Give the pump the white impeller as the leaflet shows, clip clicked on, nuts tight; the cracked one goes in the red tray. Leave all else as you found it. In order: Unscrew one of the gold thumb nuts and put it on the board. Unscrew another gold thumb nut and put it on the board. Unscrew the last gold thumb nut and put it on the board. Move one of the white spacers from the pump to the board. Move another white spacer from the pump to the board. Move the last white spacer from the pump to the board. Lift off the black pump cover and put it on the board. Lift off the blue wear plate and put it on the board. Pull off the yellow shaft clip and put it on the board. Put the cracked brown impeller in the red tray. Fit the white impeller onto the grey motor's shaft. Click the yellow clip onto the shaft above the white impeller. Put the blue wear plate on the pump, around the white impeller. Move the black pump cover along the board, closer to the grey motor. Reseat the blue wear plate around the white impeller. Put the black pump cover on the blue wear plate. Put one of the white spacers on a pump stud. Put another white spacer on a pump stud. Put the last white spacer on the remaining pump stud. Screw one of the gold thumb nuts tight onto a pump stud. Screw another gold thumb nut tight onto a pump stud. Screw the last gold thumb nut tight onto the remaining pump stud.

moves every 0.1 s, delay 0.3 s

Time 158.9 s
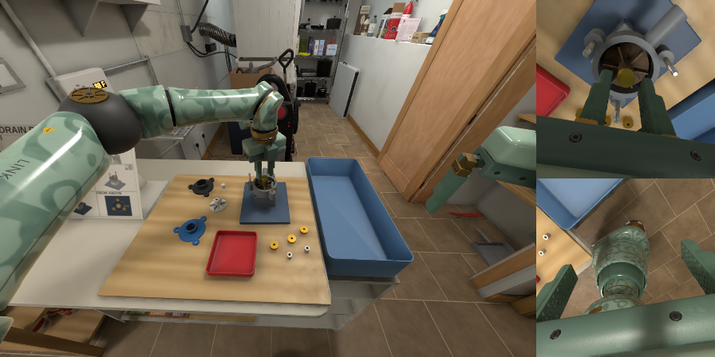C541 R579553293500600500588501453110e631514244 L499588359500600500586500550029e441526317

hold
L499499499500500500480
hold
hold
hold
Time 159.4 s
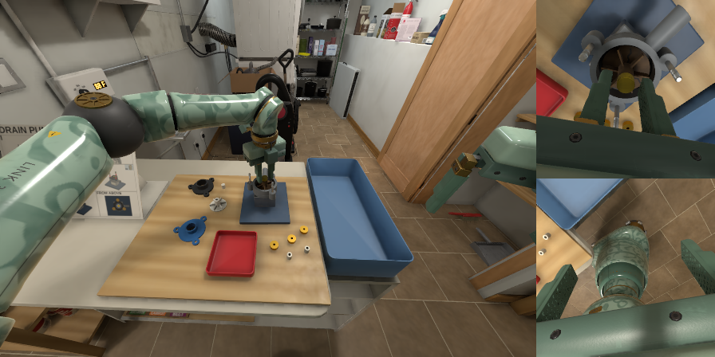C541 R579553293500600500588501453110e631514244 L499590359500600500586500550017e441527318

hold
L500497500
L500493500
L500487500
L499483499
L500484499
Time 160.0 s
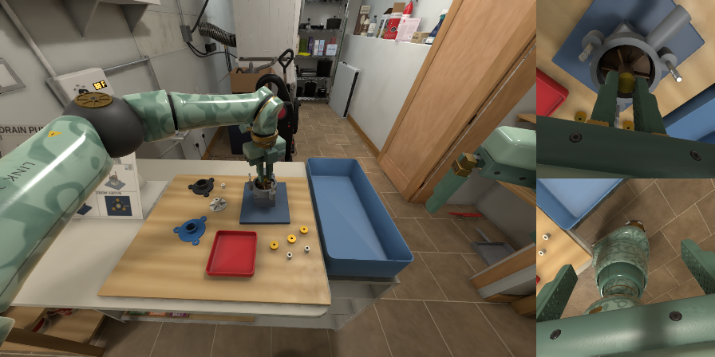C541 R579553293500600500588501453110e631514244 L499590359500600499586501550016e441527317

L500485500
L500488500
L500492499
L500496499
hold
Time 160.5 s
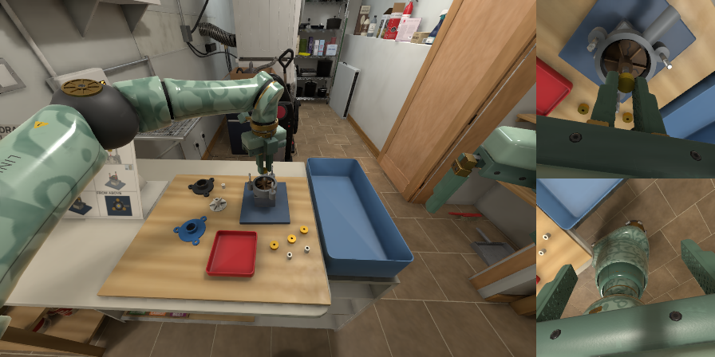C541 R579553293500600500588501453110e631514244 L499581360500600500586500550016e441522317

hold
L501499491
L502499481
L503499468
L504500456
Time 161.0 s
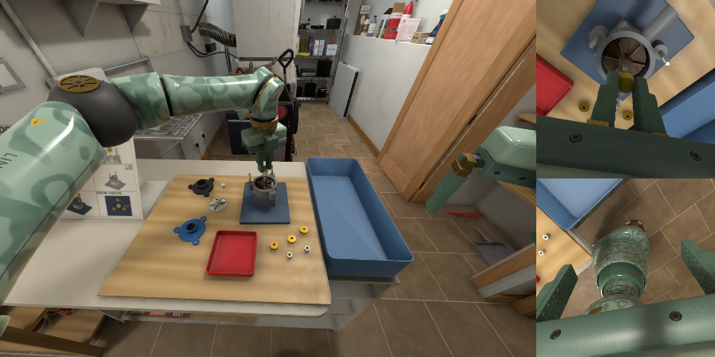C541 R579553293500600500588501453110e631514244 L499580358500600500586500550016e441522316

L506500447
L507499441
L507499439
L507500439
L507506439
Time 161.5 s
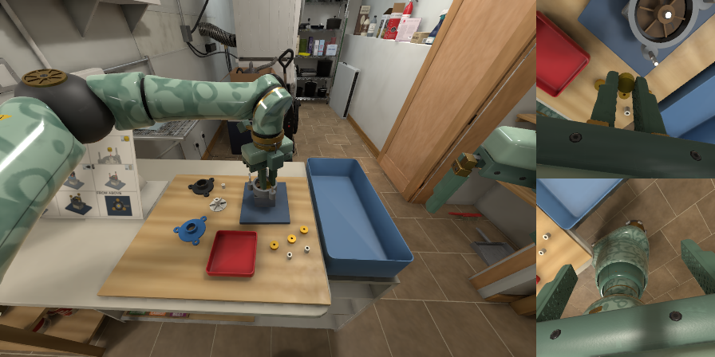C541 R579553293500600500588501453110e631514244 L502580335500600501586500550016e433520315

L507514443
L505530456498500499500
L503546471
L501554485
L500552495
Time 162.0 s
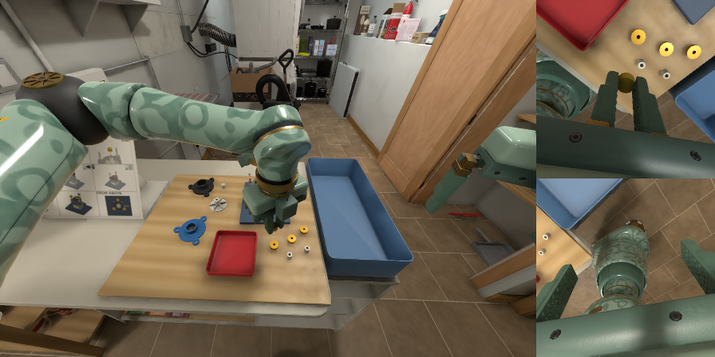C541 R579553293500600501588501453110e631514244 L505587307500600501586500551016e434523317

L500542499
L500532499
L500525499
L499520500
L499514500
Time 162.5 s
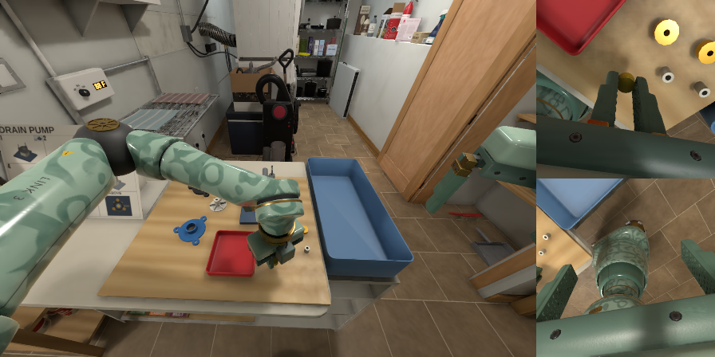C541 R579553293500600500588501453110e631514244 L505609303500600499586501551016e437537318

L499509499
L500504499
hold
L500502499500501500500
hold
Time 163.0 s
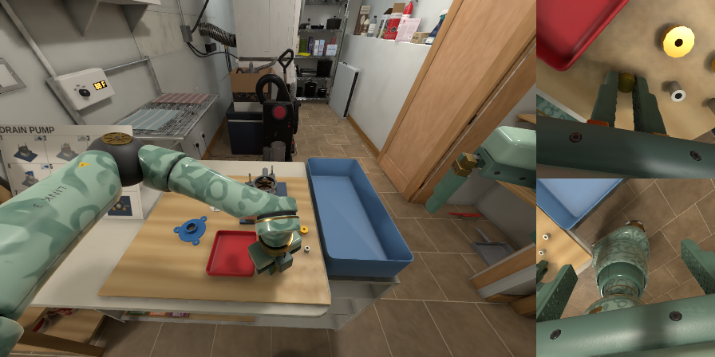C541 R579553293500600501588501453110e631514244 L505617303500600500586500551016e438543318

L500500500500500500500
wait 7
L500500500500500500512
hold
hold
L500494499
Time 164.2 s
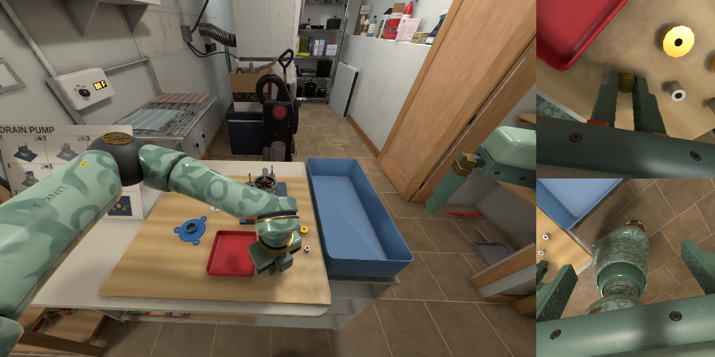C541 R579553293500600501588501453110e631514244 L505617303500600500586500550016e438543318

L500486499
L500473500
L500458500
L500446503
L499441507
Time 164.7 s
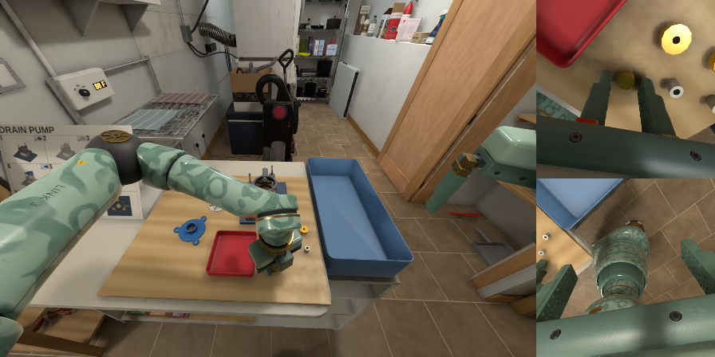C541 R579553293500600500588501453110e631514244 L505614303500600500586500550028e437539318

L498445519
L496454536
L494469550
L493485559
L492495563
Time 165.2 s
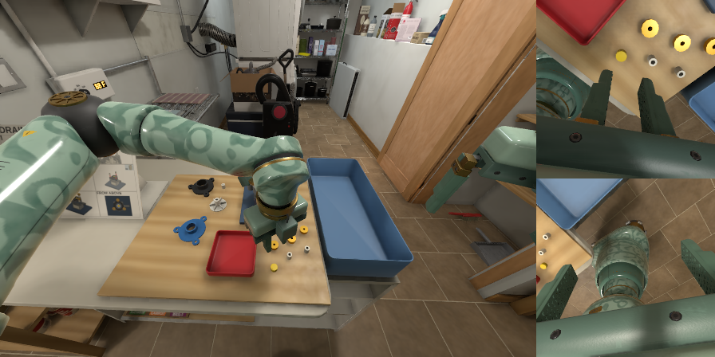C541 R579553293500600501588501453110e631514244 L505586309500600500587500550028e433523316

L492499564
L492500559502500501500
L493500553
L495500543
L495501532
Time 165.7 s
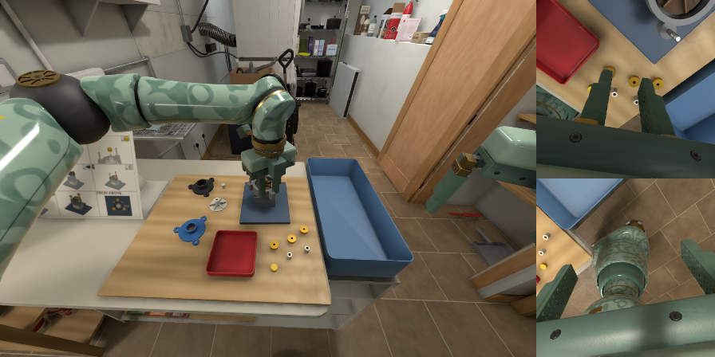C541 R579553293500600501588501453110e631514244 L501580340500600498587500550028e434521316

L497501522
L498501514
L499500507
hold
L500500500
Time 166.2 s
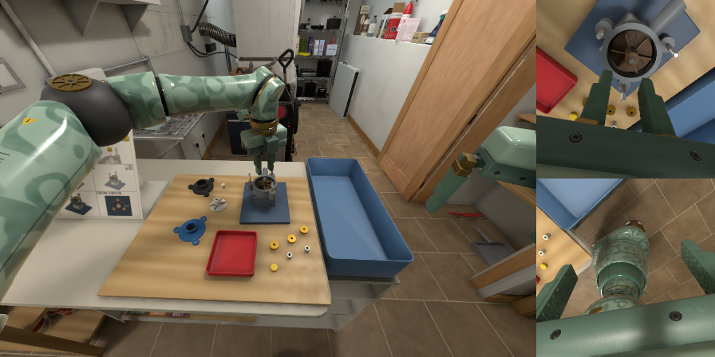C541 R579553293500600501588501453110e631514244 L499580358500600499587500550028e441522316

hold
hold
L500504500
L500510500
L500517499
L500522499
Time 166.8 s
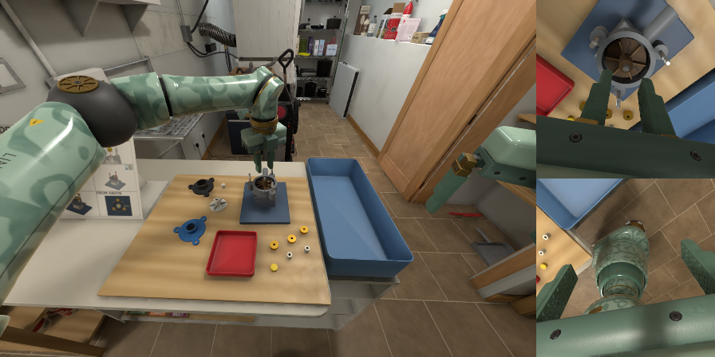C541 R579553293500600500588501453110e631514244 L499580359500600500587500550028e441522317

L500522500
L499519499
L500513499
L500509499
L500504500
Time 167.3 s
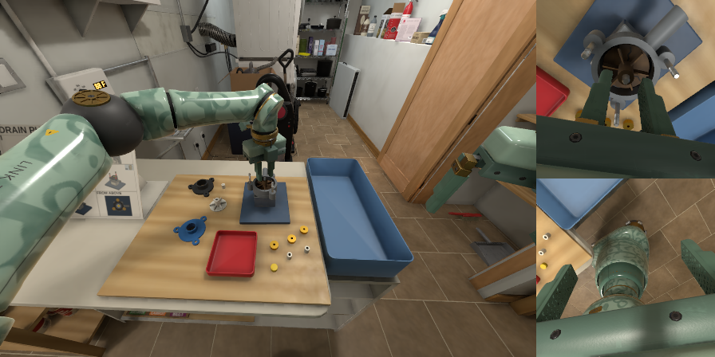C541 R579553293500600500588501453110e631514244 L499590360500600500587500550028e441528318

hold
L500500500500500500484
hold
hold
L500496499
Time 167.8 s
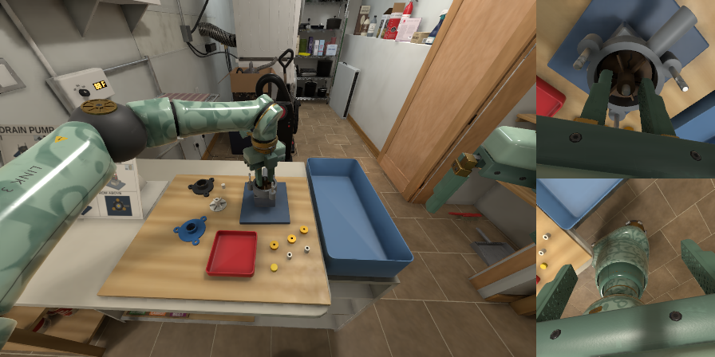C541 R579553293500600500588501453110e631514244 L499594359500600500587500550028e441530318

L500491499500500500496
L499485499
L499481500
L500479500
L500478500
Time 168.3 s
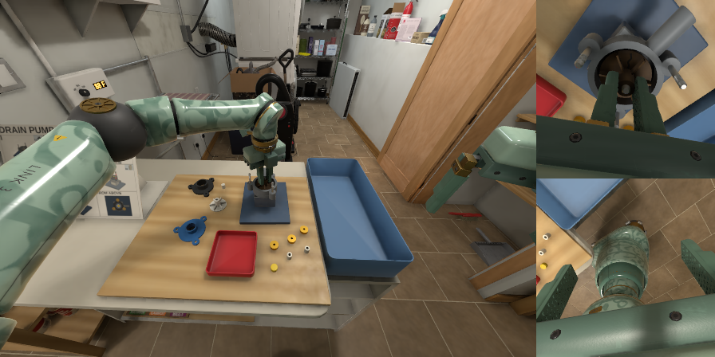C541 R579553293500600500588501453110e631514244 L499592359500600500587500550016e441529318

L500479499
L500480499
L500483499
L500488500
L500494500
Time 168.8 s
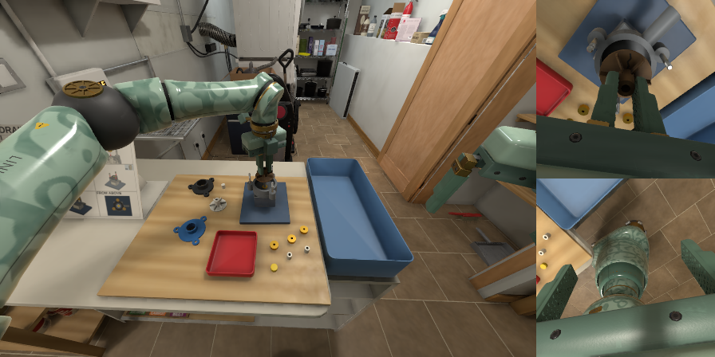C541 R579553293500600500588501453110e631514244 L499582360500600500587500550016e441523317

hold
L499499499
hold
hold
L498499495
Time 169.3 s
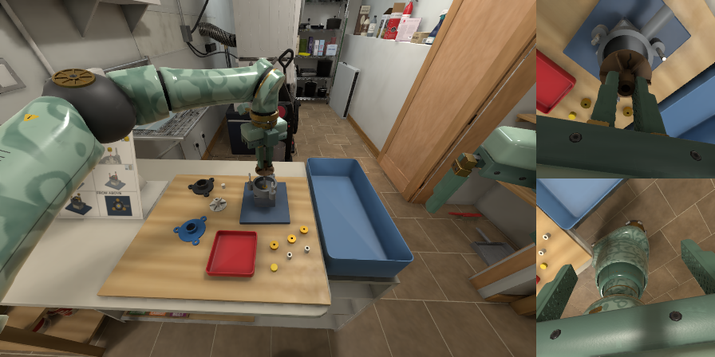C541 R579553293500600500588501453110e631514244 L499576360500600500587500550016e442520316

L495500487
L489499476
L484499464
L480499455
L477499448
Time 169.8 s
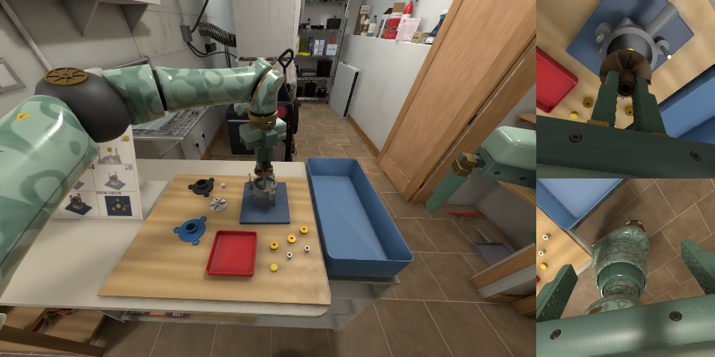C541 R579553293500600500588501453110e631514244 L498576357500600500587500550016e439520316

L475501445
L475504444498499500500
L477514448
L479528455498500500500
L485538467
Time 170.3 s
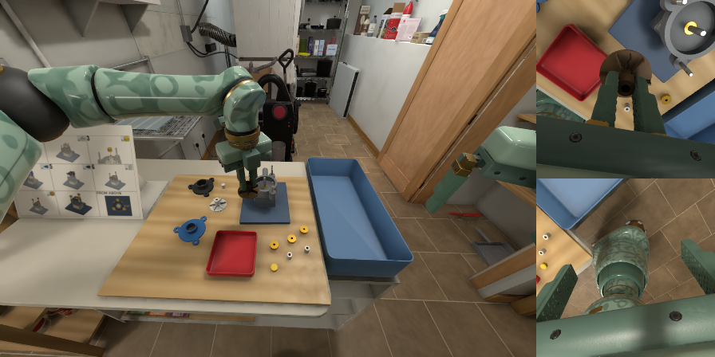C541 R579553293499600500588501453110e631514244 L486577331500600501586499550016e415518311

L492541480
L497536491
L499528497
L499519499
L499512499
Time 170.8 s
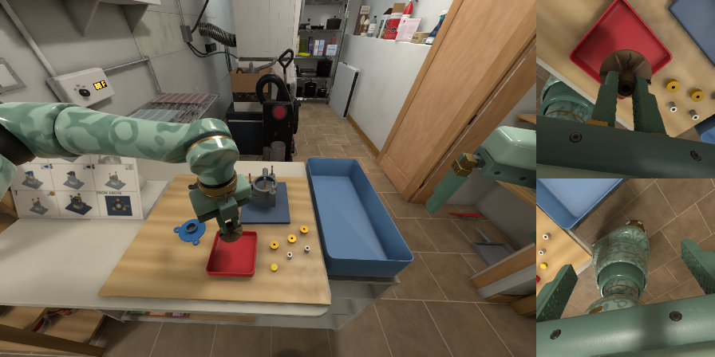C541 R579553293500600500588501452110e631514244 L478594314500600500586501551016e407529310

L500506499
hold
hold
L499500500
L499505500
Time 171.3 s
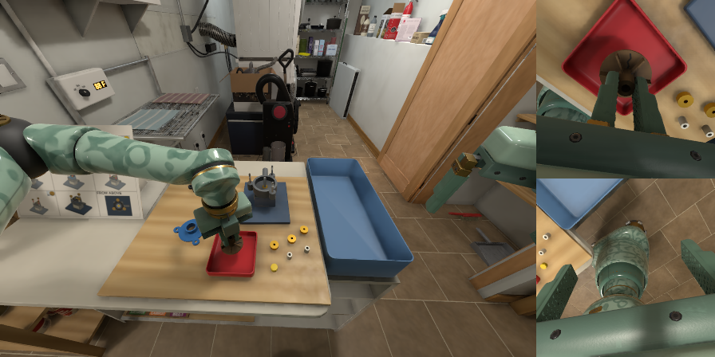C541 R579553293500600501588501453110e631514244 L478601313500600500586500551016e407532310

L500512500
L500516500e503506502
L500518499
L500517499
L500515499
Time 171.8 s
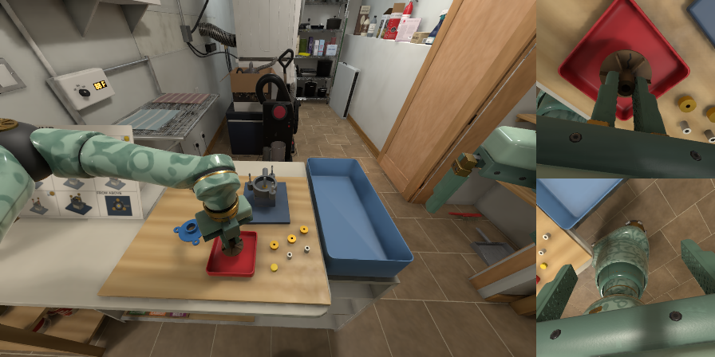C541 R579553293500600500588501453110e631514244 L478606313500600500586501551016e408534311

L500511499
L500507500
hold
hold
hold
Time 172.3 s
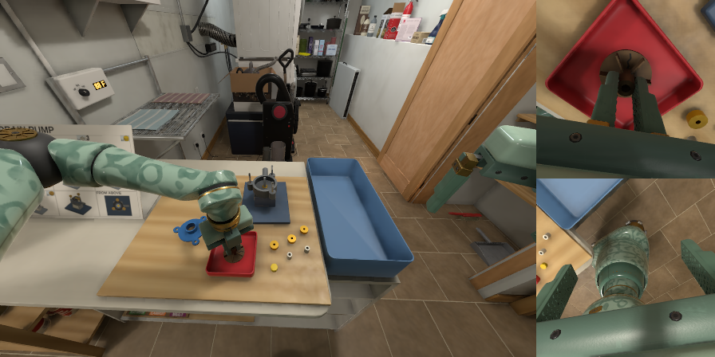C541 R579553293500600501588501453110e631514244 L478612313500600500586500551016e409538311

L500500500
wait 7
L500500500500500500512
hold
hold
L500499499
L500497499
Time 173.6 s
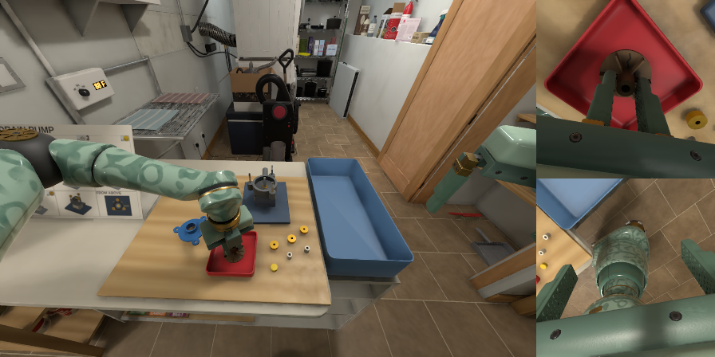C541 R579553293500600500588501453110e631514244 L478612313500600500586501551028e409538311

L500491499
L498482502
L494472511
L489469522
L482480539
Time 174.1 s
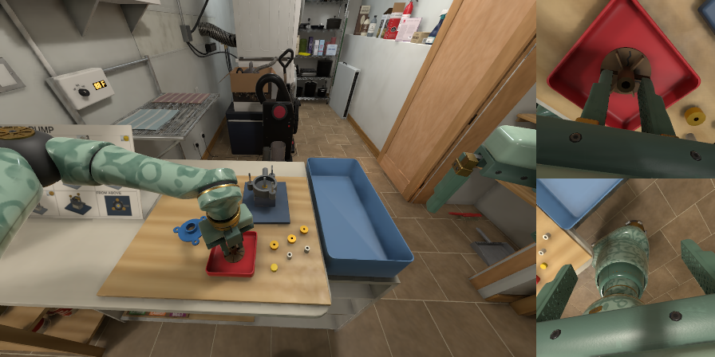C541 R579553293500600500588501453110e631514244 L478609313500600500586500551028e408536311

L476493551
L473499556
L473500556501500501500
L476500550
L480500542
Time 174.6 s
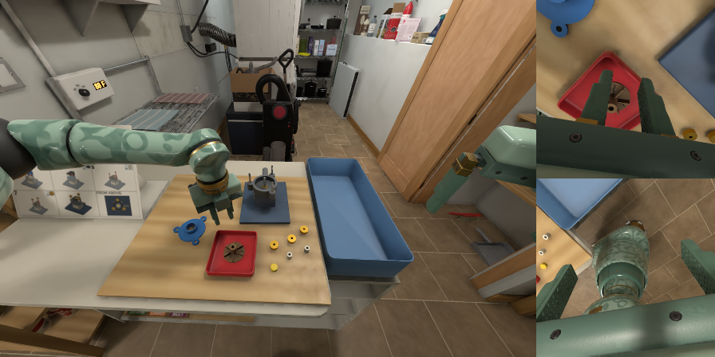C541 R579553293500600501588501453110e631514244 L468600334500600499586500551028e403531308

L484501532
L488503523
L494505513
L498506505
hold
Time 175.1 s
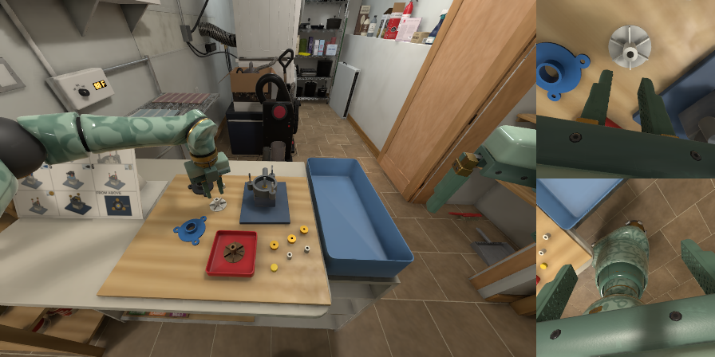C541 R579553293500600501588501453110e631514244 L458600355500600499586500551028e405532309

hold
L500500499
hold
hold
L500501500
L500508500
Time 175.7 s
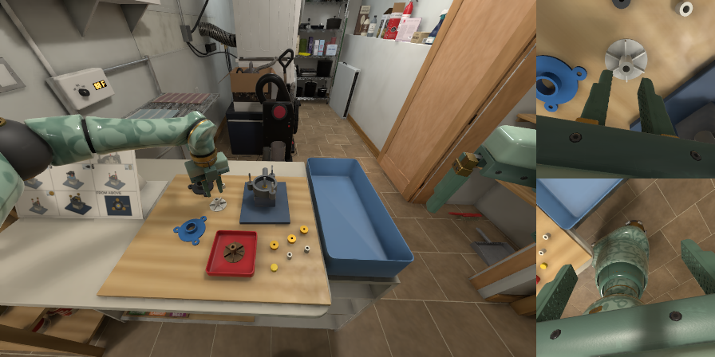C541 R579553293500600500588501453110e631514244 L458602356500600500586500551028e405532309

L500516500
L500521500
L500521500
L500517499
L500511499
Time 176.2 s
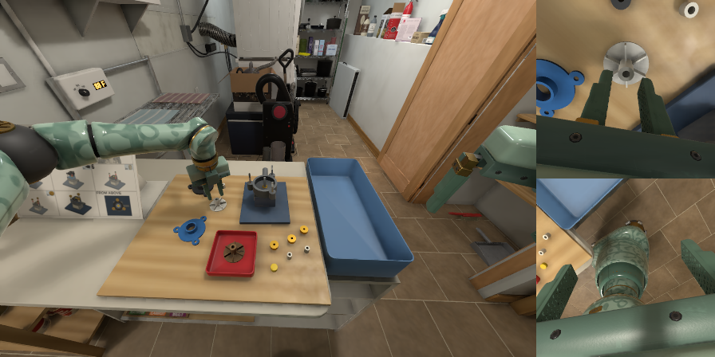C541 R579553293500600500588501453110e631514244 L458608356500600500586500551028e406536310

hold
hold
hold
L500500500500500500485
hold
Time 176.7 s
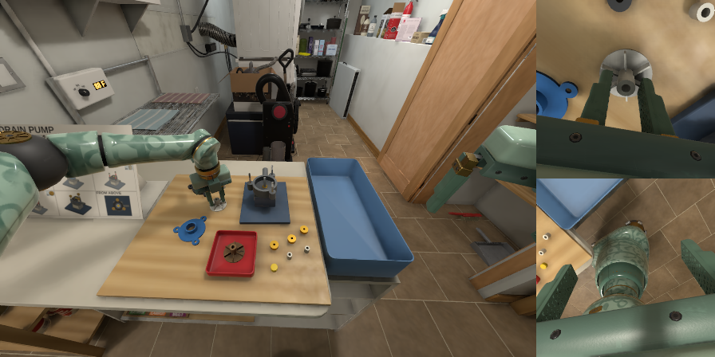C541 R579553293500600500588501453110e631514244 L458613356500600500586500551028e407538310

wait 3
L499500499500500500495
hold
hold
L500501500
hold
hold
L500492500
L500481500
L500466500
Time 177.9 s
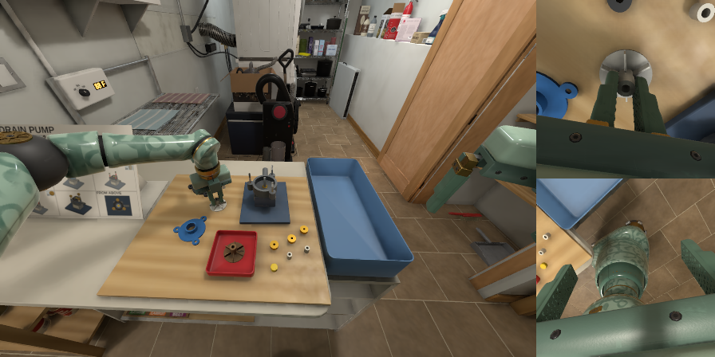C541 R579553293500600501588501453110e631514244 L458614357500600500586500551017e407539310

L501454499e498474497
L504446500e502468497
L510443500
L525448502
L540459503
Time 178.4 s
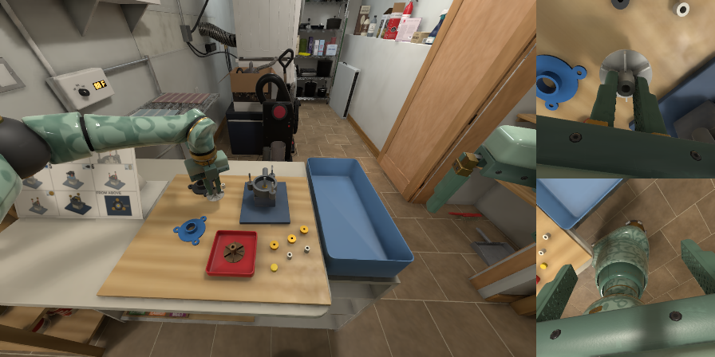C541 R579553293500600500588501452110e631514244 L458598356500600500586500551017e406532309

L553475503
L558489504501500500500
L554497503
L546499503
L535500502
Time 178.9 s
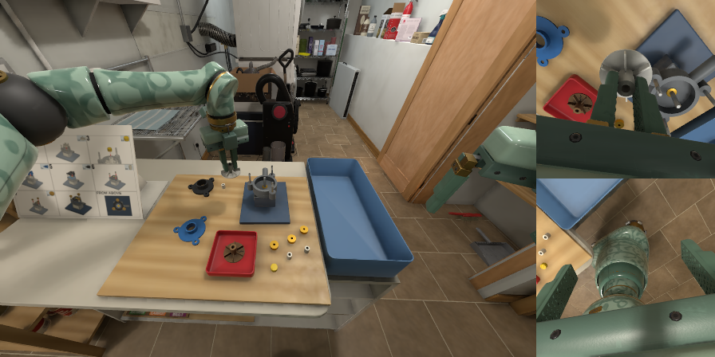C541 R579553293500600500588500453110e631514244 L480577358499600499586501550017e424519314

L526500501
L517500501
L510500501
L504500500
hold
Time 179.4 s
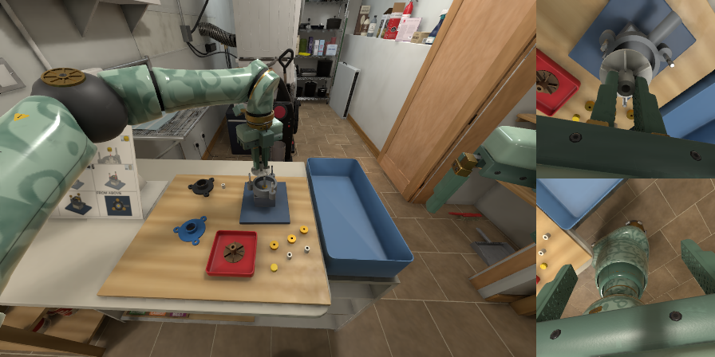C541 R579553293500600500588501453110e631514244 L497577359500600500586501550017e439520316

hold
L500499500
hold
hold
L500500499
L500502499
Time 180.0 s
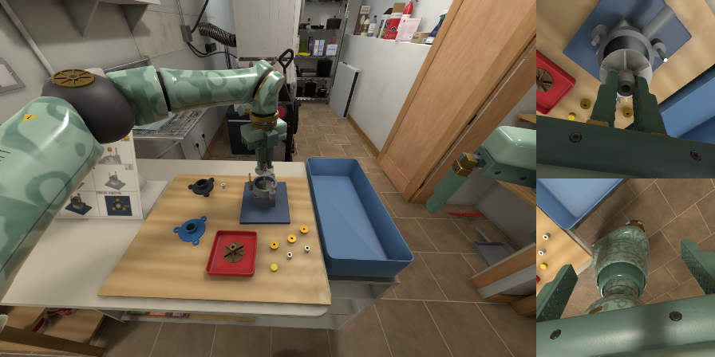C541 R579553293500600500588501453110e631514244 L499577359500600500586500550017e441520316

L500504499
L500505499
L500506499
L500506499
L500505499
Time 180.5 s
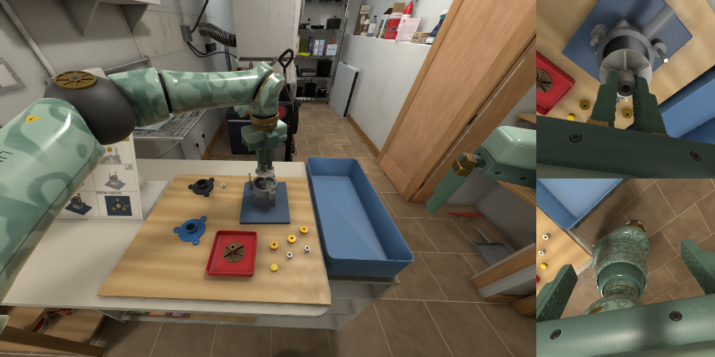C541 R579553293500600500588501453110e631514244 L499578359500600500586500550017e441521316

L500505500
L500505500
L500505499
L499505499
L499505499
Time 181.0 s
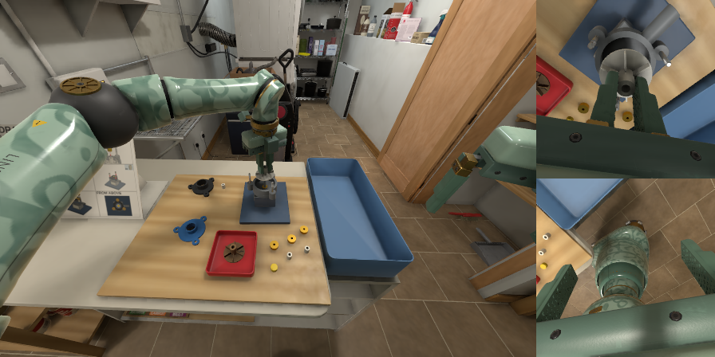C541 R579553293500600500588501453110e631514244 L499582359500600500586500551017e441523317

L500505499
L500505500
L500505500
L500506499
L500506499
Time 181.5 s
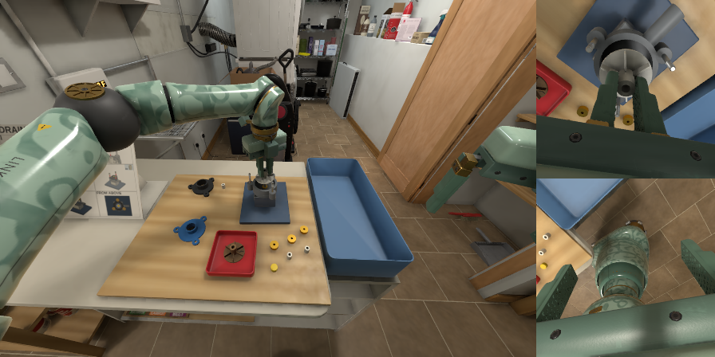C541 R579553293500600500588501453110e631514244 L499585359500600500586500550017e441524317

L500505499
L500505499
L500505499
L500505499
L500505499
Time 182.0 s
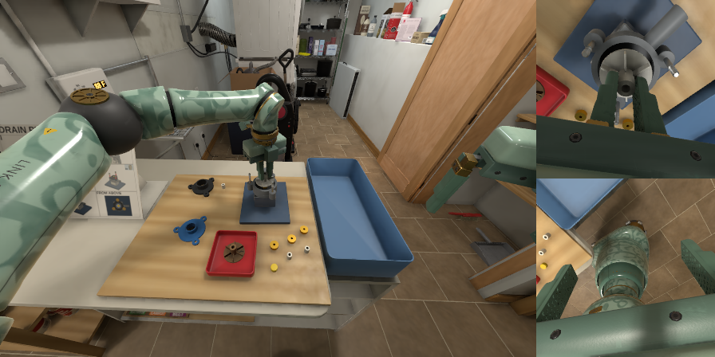C541 R579553293500600500588501453110e631514244 L499588359500600500586500551017e441526317

L500506499
L500506499
L500505499
L500505499
L500505499
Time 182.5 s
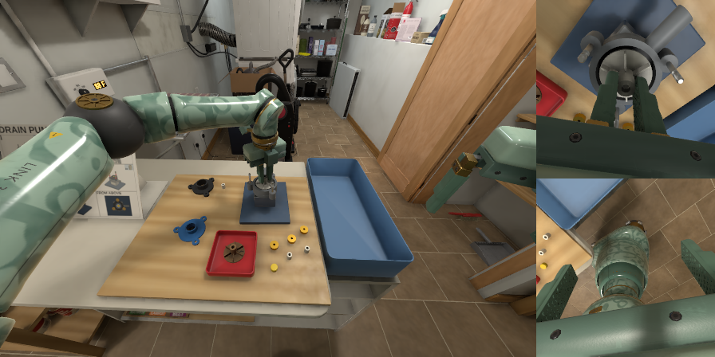C541 R579553293500600500588501453110e631514244 L499591359500600500586500551017e441528318

L500505499
L500503499
L500501499
hold
hold
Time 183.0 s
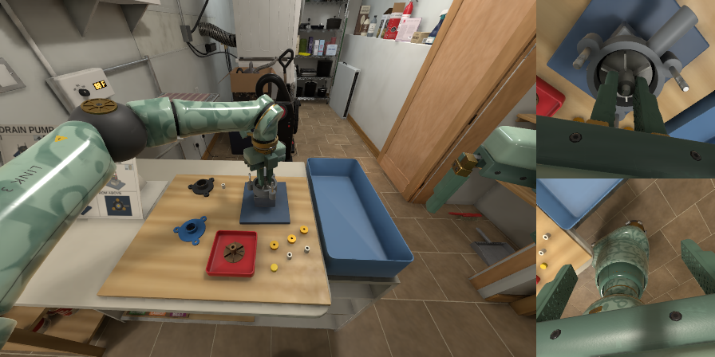C541 R579553293500600500588501453110e631514244 L499594359500600500586500551017e441529318

L500501499500500500511
hold
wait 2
L499495500
L500487500
L500477500
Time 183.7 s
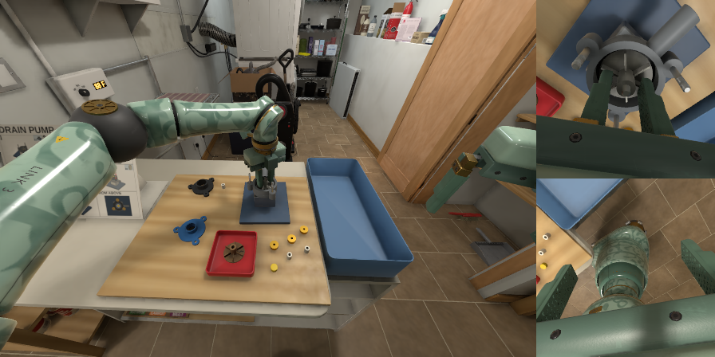C541 R579553293500600500588501453110e631514244 L499594359500600500586500551028e441530318

L500469499
L500468491
L502473476
L504481459
L506490446
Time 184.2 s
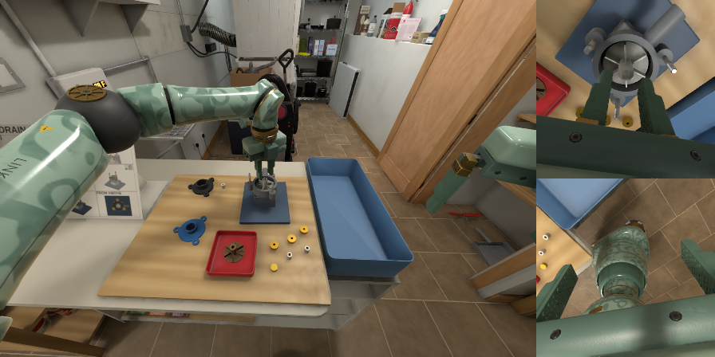C541 R579553293500600500588501453110e631514244 L499582358500600500586500551028e440523317

L507497440499500499500
L507500438
L506503437
L506507437
L506517442
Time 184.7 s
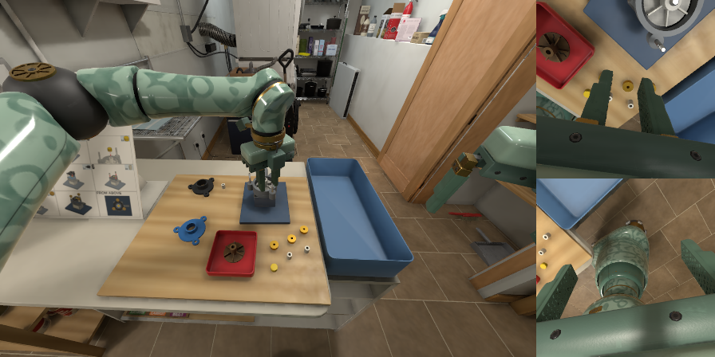C541 R579553293499600500588501453110e631514244 L502577331500600501586499551028e432518315

L505532452
L504543466
L502545481
L501540491
L500532496
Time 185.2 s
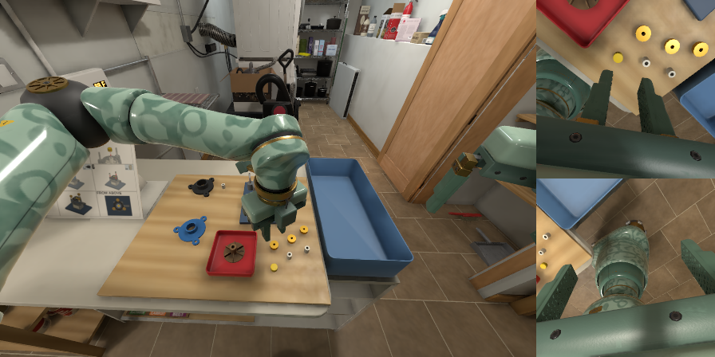C541 R579553293500600500588501453110e631514244 L504590305500600501586500551028e434525317

L499522499
L500514500
L500507500
L500503499
hold
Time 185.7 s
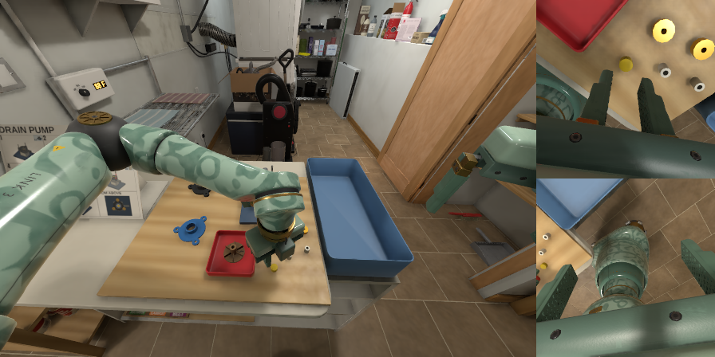C541 R579553293500600501588501453110e631514244 L505605303500600500586500551028e436535318

hold
hold
L500508500
L499516499
L499521499
L499522499
